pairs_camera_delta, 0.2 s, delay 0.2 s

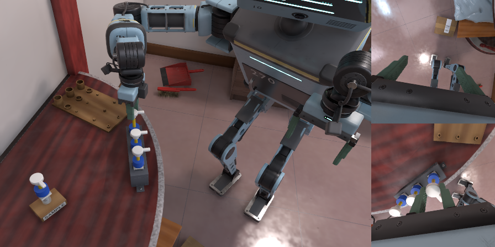R -168 -36 939, -9 71 70, 20 -67 71, 30. L 305 53 707, -8 71 70, -77 -49 40, 110. Base. Camera 805, 9 -71 -70

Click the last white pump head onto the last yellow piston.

R: position x=+3 y=+0 z=-1 rotation rx=+0.0 ry=+0.4 rz=+0.4 grip=-12 | L: position x=+0 y=+0 z=+0 | base forward=+0 left=+0 turn_left=+0.0
